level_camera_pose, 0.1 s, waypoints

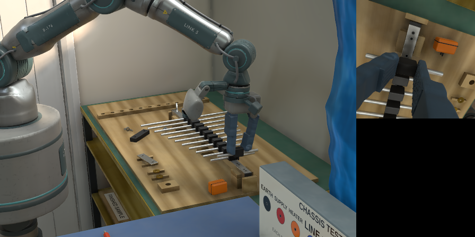R 117 598 1444, -8 100 -3, -94 -9 -34, 26. Base. Camera 707, -2 33 94, 100 5 0
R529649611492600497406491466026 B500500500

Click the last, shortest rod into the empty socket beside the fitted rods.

R529649611492600497406491466018 B501500500
